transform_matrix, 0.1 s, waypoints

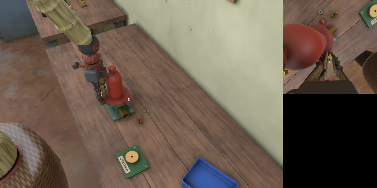R 505 57 123, 0 0 -100, -85 -53 0, 14. Camera 100 -603 902, 49 49 -72, 67 -74 -3
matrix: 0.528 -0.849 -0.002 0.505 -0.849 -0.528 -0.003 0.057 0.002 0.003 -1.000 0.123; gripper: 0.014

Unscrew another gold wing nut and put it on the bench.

matrix: 0.868 -0.497 0.003 0.505 -0.497 -0.868 0.002 0.058 0.002 -0.003 -1.000 0.127; gripper: 0.008
